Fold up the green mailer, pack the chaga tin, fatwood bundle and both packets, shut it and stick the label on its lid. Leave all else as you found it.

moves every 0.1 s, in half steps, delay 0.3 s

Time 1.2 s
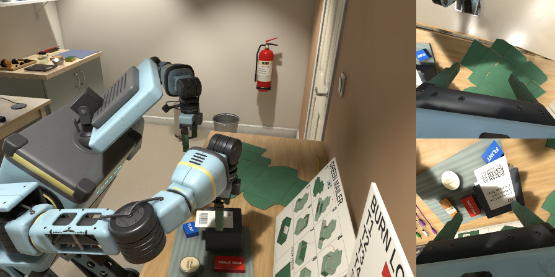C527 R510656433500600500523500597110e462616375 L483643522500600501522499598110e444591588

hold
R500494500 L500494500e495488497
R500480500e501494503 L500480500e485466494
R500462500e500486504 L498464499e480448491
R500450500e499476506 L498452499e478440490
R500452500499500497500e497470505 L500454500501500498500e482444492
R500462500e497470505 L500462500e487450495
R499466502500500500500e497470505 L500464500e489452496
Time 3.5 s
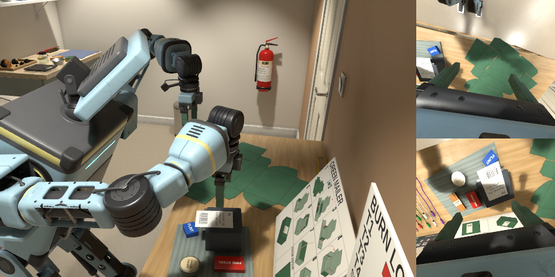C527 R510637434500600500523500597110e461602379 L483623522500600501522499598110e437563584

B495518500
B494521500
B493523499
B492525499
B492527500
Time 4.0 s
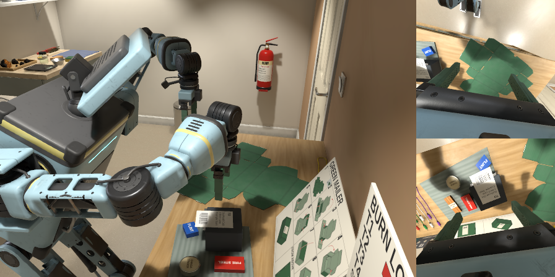C527 R509636442500600500523500597110e460602386 L483623531500600501522499598110e437563591

B491529500
B491531500
B490533500
B490534499
B489535499
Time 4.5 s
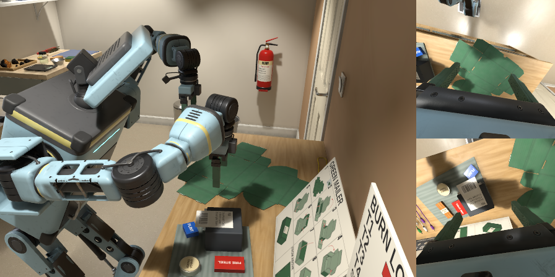C527 R508636458500600500523500597110e459602401 L482623546500600501522499598110e436563606

B489536500
B489537500
B489538499
B488539499
B488539500
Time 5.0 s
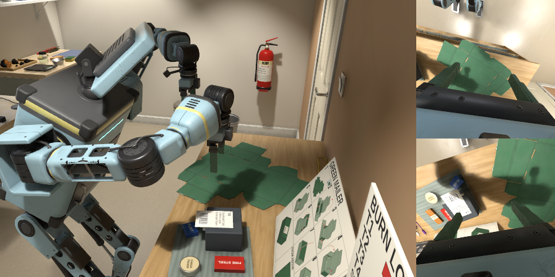C527 R507636478500600500523500597110e458602421 L480623567500600501522499598110e435563626

B488539500
B488539500
B489538499
B489537499
B489536500
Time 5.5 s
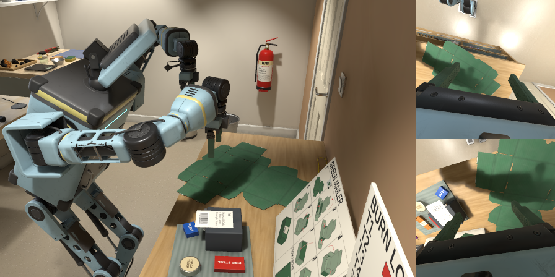C527 R505636500500600500523500597110e456602443 L479623589500600501522499598110e433563648

B489535500
B490534500
B490533499
B491531499
B491529500
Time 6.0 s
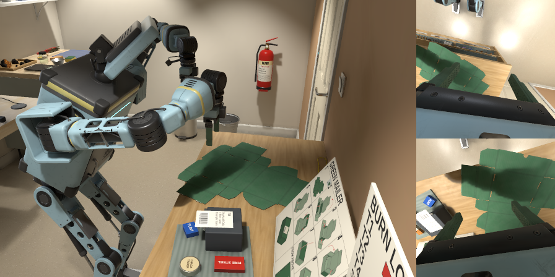C527 R504636521500600500524500597110e454602464 L478623610500600500522499597110e432563670

B492527500
B492525500
B493522500
B494520500
B495518499
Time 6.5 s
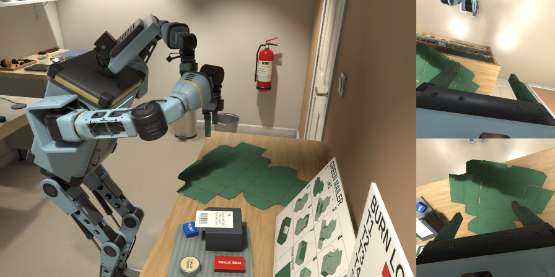C527 R503636538500600500524500597110e453602482 L477623627500600500523500597110e431563687

B496515499
B497512500
B497509500
B498506500
hold
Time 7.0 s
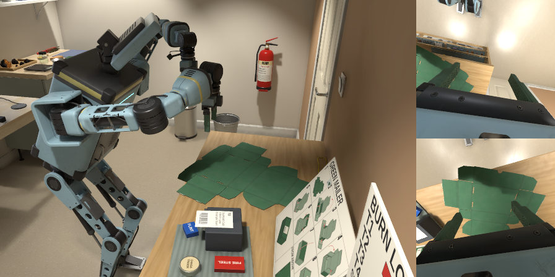C527 R502636549500600500524500597110e453602493 L476623638500600500523500597110e431563698

hold
hold
hold
hold
hold
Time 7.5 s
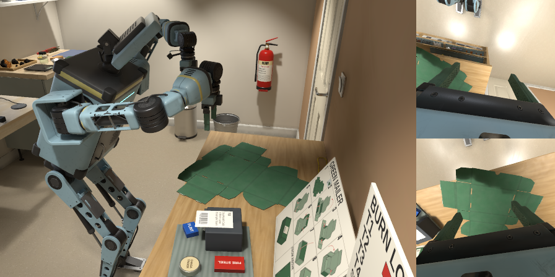C527 R502636551500600500524500597110e452602496 L476623639500600500523499597110e431563701

hold
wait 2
R500500504502502501500
R500502509506504501500
R498504515511504501500
R498506520513508501500e498506492
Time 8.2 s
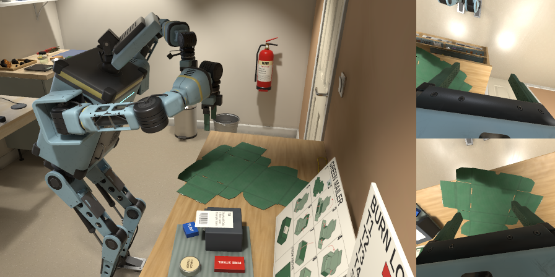C527 R502636551500600500524500597110e452602496 L476623639500600501523499597110e431563701

R496506528518512501500e497506489
R495504534523512504500e497506489
R494502538528514507500e499510490
R494500543530520508500e496510486
R493496549534524510500e498514487
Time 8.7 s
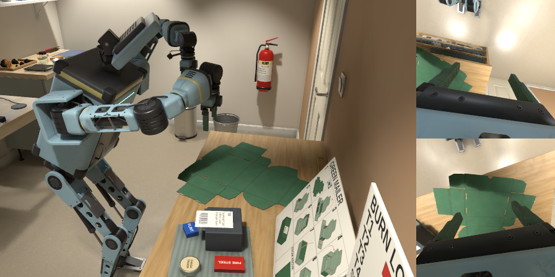C527 R502637555499599511531490595110e452603495 L476623639500600501523499597110e431563701

R493488553539526513500e496518484
R492484555541528517500e497520485
R493476553544530520500e495520481
R495468553547534527500e493522480
R496456551549536530500e493520480
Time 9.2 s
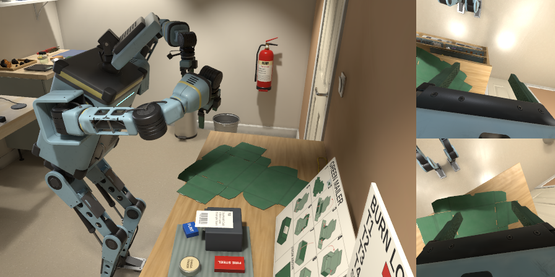C527 R500637568496591541550466580110e452607491 L476623640500600500523500597110e431563701

R499450546551538536500e491526476
R505444540553538544500e491526479
R512434532556538548500e490524478
R518430522557540553500e487528474
R526428508556540559500e488530477
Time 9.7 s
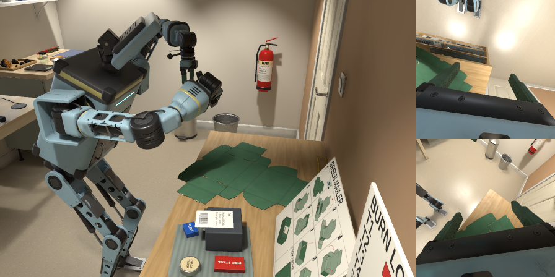C527 R499627583496563578582457539110e450613486 L476623640500600501523499597110e431563701

R534428492557538565500e486530476
R544430479560538569500e486528476
R552438465562536572500e485532478
R557448452564534573500e483530477
R565460438565532576500
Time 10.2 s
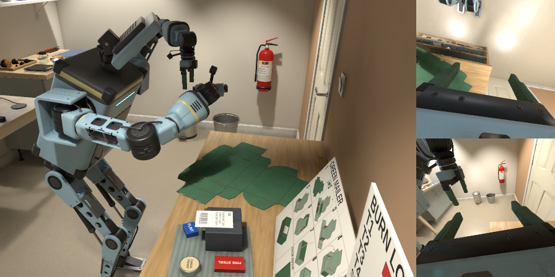C527 R505607587510515598599501490110e447619480 L476623640500600500523500597110e431563701

R569478427564530578500
R567494419566530579500
R567514411566530579500
R562532407565530576500
R556548405566530574500
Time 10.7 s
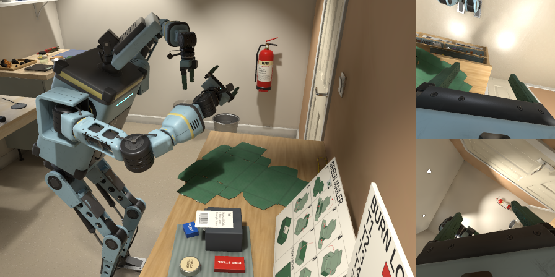C527 R521595572546477586564575485110e442627474 L476623640500600500523500597110e431563701

R547566405564530573500e479522481
R536578408563530571500e479516481
R525590411560532569500e478518483
R511598416556534567500e479520484
R499602421554536563500e479518484
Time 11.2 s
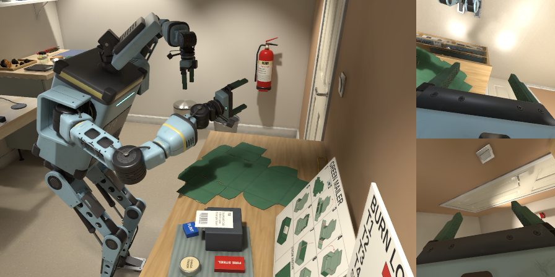C527 R537605547584482551499594534110e436633468 L476623639500600500523500597110e431563701

R486604428548536557500e479514484
R476602433543536554500e478512485
R467598440539536552500e480512486
R460592445534536549500e482510487
R454586448529534546500e482510487
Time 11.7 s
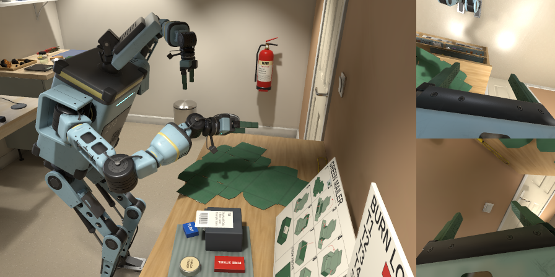C527 R539632524596520520472551582110e430639463 L476623640500600500523500597110e431563701

R452576452525532542500e482508487
R449568457519530536500
R449560460515530534500
R454550464513526530500
R456542468508522526500
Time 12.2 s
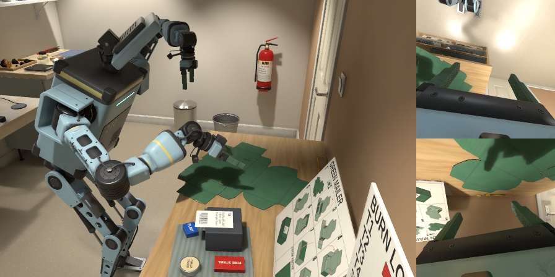C527 R527657508582557502490511599110e425642459 L476623640500600500523499597110e431563701

R458536474505520524500
R464528479504518521500
R471522481504514516500
R477518484503510511500
R483512490502508508500
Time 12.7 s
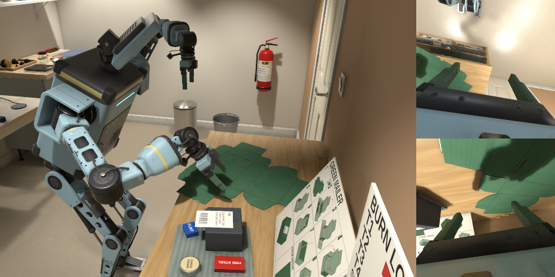C527 R514671499563578492512501599110e421644457 L476623639500600500523499597110e431563701

R491506495
R498502499499502502500
hold
hold
hold
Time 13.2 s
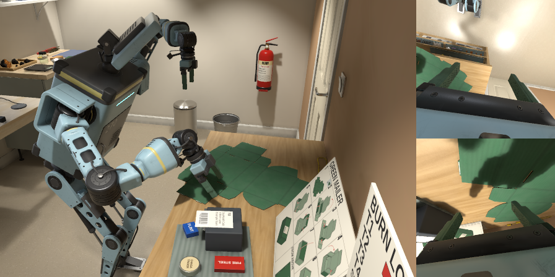C527 R508675495554584489522500598110e419644456 L476623639500600500523499597110e431563701

hold
L503500502498498499500
L508498507497496498500
L513496510495494497500
L517494514491490495500
L524494518489486496500
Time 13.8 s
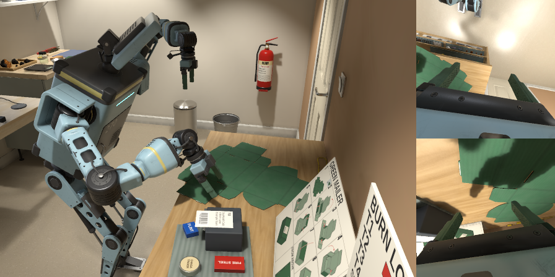C527 R508675495553584488522500598110e419644456 L477623640501600500522500598110e431563701

L530492524487484495500
L534494529483482493500
L536494534482480492500e484540532
L540498539481478494500e485542531
L543502541478478494500e488552533
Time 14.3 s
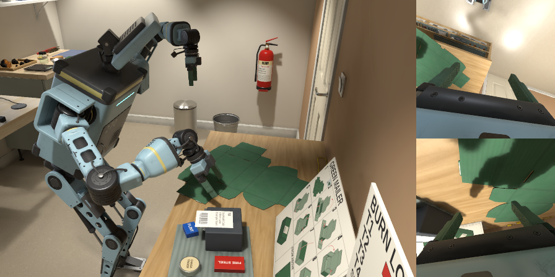C527 R508675495553584488522500598110e419644456 L483621645506599490510510599110e429569707

L546506545475476495500
L549512547475474495500
L550520545474474497500
L551528543473474499500e503580523
L553538537473474499500e506584517
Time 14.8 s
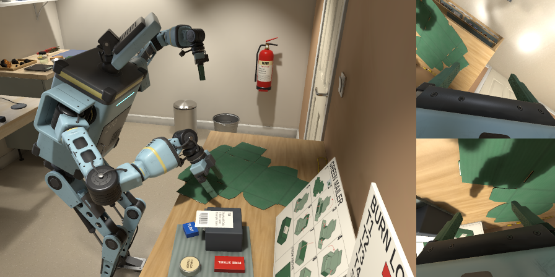C527 R508675495553584488522500598110e419644456 L495622656515594471490531595110e425583716

L555546529474476501500e515586511
L556554518473478503500e526588503
L559564506474480506500e531592494
L561568491475484507500e542592483
L560568475477488508500e547584474
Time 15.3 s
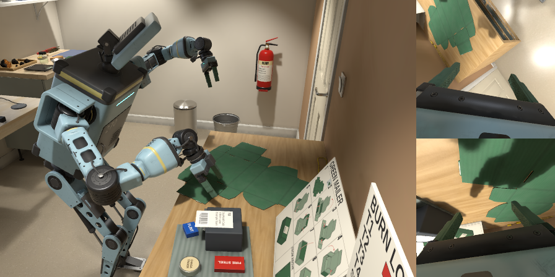C527 R508674495553584488522500598110e419644456 L509632666525584452468554578110e427606722

L559576457478490510500e550582464
L560574442484494507500e555576456
L565568438498500499500e563562446
L572564438511510488500e568550437
L578554436524518479500
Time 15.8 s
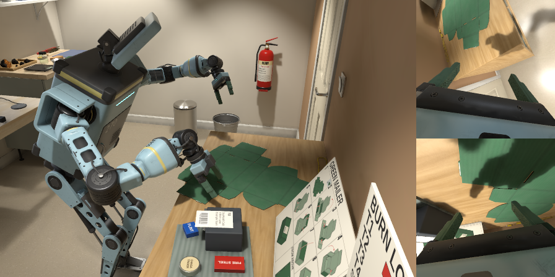C527 R508675495553584488522500598110e419644456 L526652659525574437455566560110e439631716

L576544431531522474500
L573530424534524473500
L572516419536524472500
L565502418536526472500
L561488417539526472500
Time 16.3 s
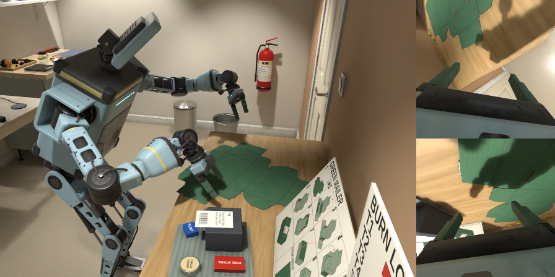C527 R508675495553584488522500598110e419644456 L546668640527580447474559576110e459644697

L556476422540524470500
L550466425539524472500
L543460428538522473500
L535460430534516476500
L524472429527510481500
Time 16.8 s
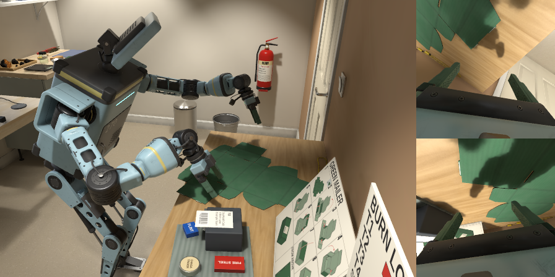C527 R508675495553584488522500598110e419644456 L563665617538587469508530595110e476640674

L513488429516506488500
L506502432508502493500
L502506439e505494455
L499506444502498497500e505490464
L498504455502498497500
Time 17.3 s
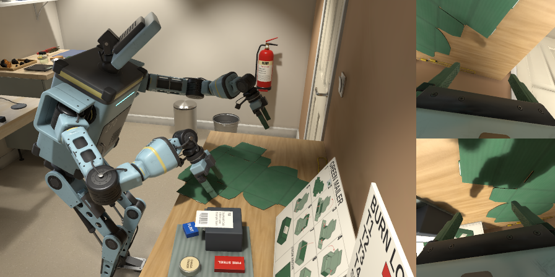C527 R508675495553584488522500598110e419644456 L570658597550585485523503597110e484632653

L497502464502500497500
L499500474
L499500486
L499500495
hold
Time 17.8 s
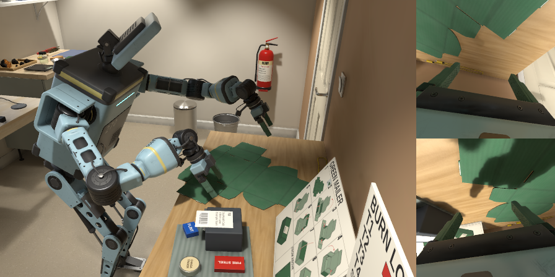C527 R508675495553584488522500598110e419644456 L570659584553584488522500598110e485630643

hold
R500502500502500501460 L500506500500500500460
R498510499502500501460 L500528500500500500460
R499520497500500500460 L502550501500500500460
R499526497500500500460 L502560501500500500460
R501526498500500500460 L500562500501500498460
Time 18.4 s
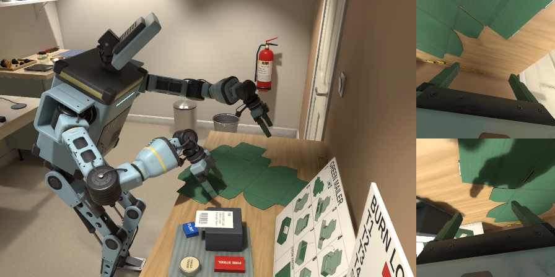C527 R508675495553584488522500598106e419644456 L570660583553584488522500598106e485630641

R498526499500500500460 L500562500501498498460e492524502
R498526499500498500460 L500560500500498500460
R499526497500498500466 L499560502500500500466
R499528497 L500560500
R500526500 L500548500
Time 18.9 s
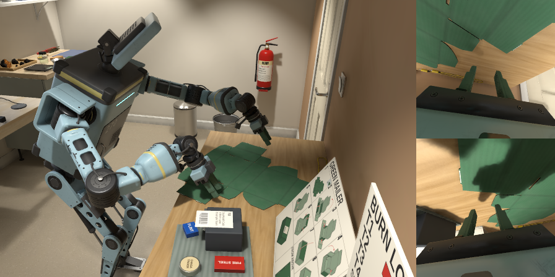C527 R508681495553584488522500598034e418647456 L570675583554584489522499598034e484638641

R499526502 L495532501
R498516503 L471516514
R497508505 L447512528
R493510508 L434512536e485524579
R492510509 L430512538
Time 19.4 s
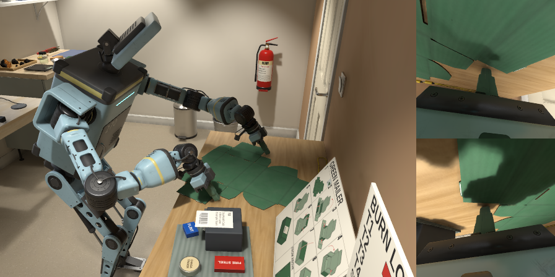C527 R508688494553584489521500598000e416650457 L570688583554583488522499598000e482643641

R489510512 L427512539
R488510514 L427512539
R487510515502500504500 L425512538
R488510514 L428512537
R488510514 L429512536e478504554
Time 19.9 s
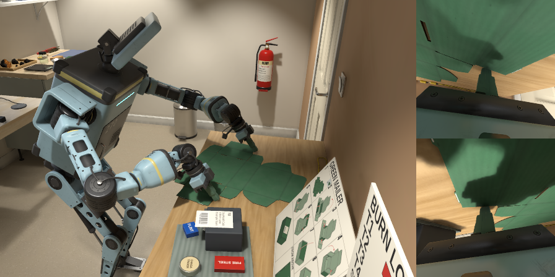C527 R507688495554583488522500598000e416650456 L555688591557581487522500597000e477650660

R488510514e501496498 L429512536e476502555
R488510514 L427512539
R487510515 L431512537
R483510513 L447512525
R479510513 L467512513
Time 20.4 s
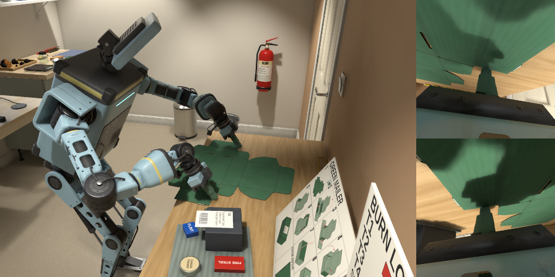C527 R506688496555583487522500598000e415650456 L537688599556582487522500598000e471652675

R483508509 L480512507
R490504506 L487508506
R491490504 L491494504
R493472505504498505500 L495478501499500506500
R480456519513498505500 L505476499481504512500
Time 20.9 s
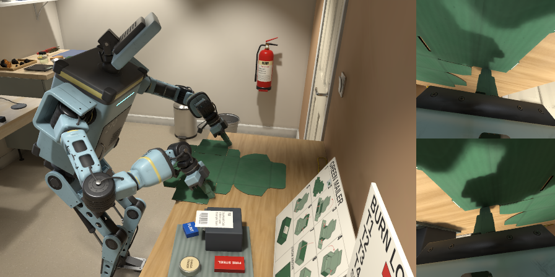C527 R503688498555583488522500598000e415650456 L527688604556582487522500598000e467652682

R464458539526496508500 L514490496464506523500
R466476564532494509500 L516496496456506528500
R477496581534494510500 L517494494455506527500
R485506588534494510500 L517494494453508526500e487500518
R485506588533494507500e512520519 L518492496454508524500
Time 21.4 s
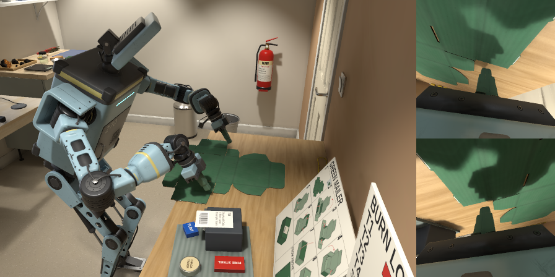C527 R498681503551586498520490598000e414648454 L527685604546585475523516596000e466651685

R484506590533494507500 L518490496456506525500
R485506588532494509500 L516490496458506525500
R485506588534494510500 L511494497473504515500
R485506588534494508500
R485504586533494507500
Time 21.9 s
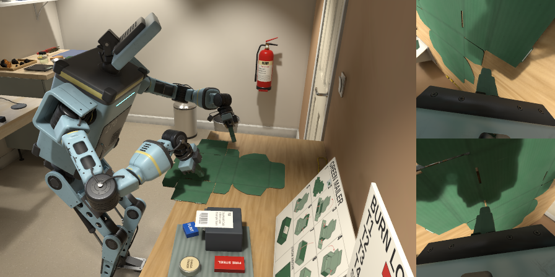C527 R493681527543586528517462591000e417653459 L532684602522575437519560578000e463652688

R487502580530496508500 L498500499500500500500
R490502550518498505500
R496502516506498501500
hold
hold
